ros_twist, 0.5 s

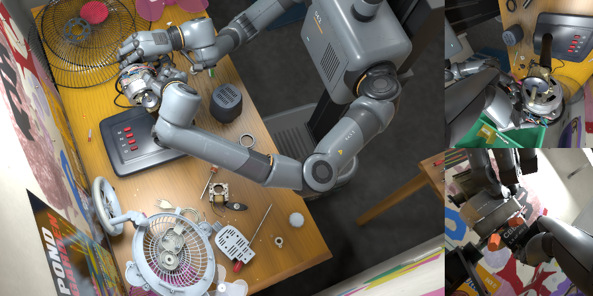R 677 -88 394, 84 -8 -54, 54 18 82, 0, tips 15 43 123, 24 49 124, 6 48 121, -14 43 56. L 622 -5 439, 50 -83 -27, 68 18 71, 0, tips 17 -36 108, 24 -52 109, 6 -44 66, -13 -41 58. Base. Camera 675 587 1384, -16 -35 -93, -94 33 4

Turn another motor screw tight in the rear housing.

right_twist: {linear: {x: 0.000, y: 0.000, z: 0.000}, angular: {x: 0.00, y: 0.00, z: 0.00}}
right_gripper: {position: 0.000}
right_thumb: {thumb_x: 0.000, thumb_y: 0.000, thumb_z: 0.000}
right_index: {index_x: 0.000, index_y: 0.000, index_z: 0.000}
right_middle: {middle_x: 0.000, middle_y: 0.000, middle_z: 0.000}
right_ring: {ring_x: 0.000, ring_y: 0.000, ring_z: 0.000}
left_twist: {linear: {x: 0.002, y: 0.005, z: 0.007}, angular: {x: -0.02, y: 1.00, z: 0.15}}
left_gripper: {position: 0.005}
left_thumb: {thumb_x: 0.000, thumb_y: 0.008, thumb_z: 0.000}
left_index: {index_x: 0.002, index_y: -0.019, index_z: 0.000}
left_middle: {middle_x: 0.000, middle_y: 0.000, middle_z: 0.006}
left_ring: {ring_x: 0.000, ring_y: 0.001, ring_z: 0.009}
cmd_vel: {linear: {x: 0.000, y: 0.000}, angular: {z: 0.000}}
